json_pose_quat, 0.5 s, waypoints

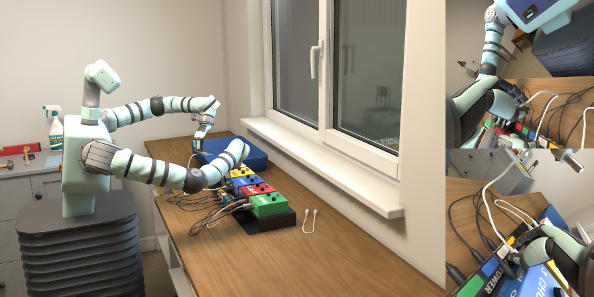R 575 -6 84, 1 1 -100, -11 99 1, 6, tips 18 30 105, 23 49 106, 4 50 107. L 483 41 227, 0 -1 -100, 62 79 -1, 7, tips 13 -29 104, 20 -46 105, 5 -50 105. Base. Camera 18 -1793 804, 28 92 -29, 95 -31 -5
{"right": {"position": [0.575, -0.006, 0.084], "rotation": [0.005, -0.056, 0.998, 0.004], "gripper": 0.006, "thumb": [0.018, 0.030, 0.105], "index": [0.023, 0.049, 0.106], "middle": [0.004, 0.050, 0.107]}, "left": {"position": [0.483, 0.041, 0.227], "rotation": [0.000, -0.326, -0.945, 0.003], "gripper": 0.007, "thumb": [0.013, -0.029, 0.104], "index": [0.020, -0.046, 0.105], "middle": [0.005, -0.050, 0.105]}, "base": [0.000, 0.000, 0.000]}

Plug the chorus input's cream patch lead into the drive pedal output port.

{"right": {"position": [0.573, -0.005, 0.082], "rotation": [0.008, -0.052, 0.999, 0.003], "gripper": 0.009, "thumb": [0.013, 0.026, 0.104], "index": [0.020, 0.053, 0.105], "middle": [0.005, 0.053, 0.105]}, "left": {"position": [0.487, 0.041, 0.226], "rotation": [0.002, -0.326, -0.945, 0.003], "gripper": 0.000, "thumb": [0.014, -0.047, 0.097], "index": [0.018, -0.036, 0.101], "middle": [0.005, -0.040, 0.101]}}
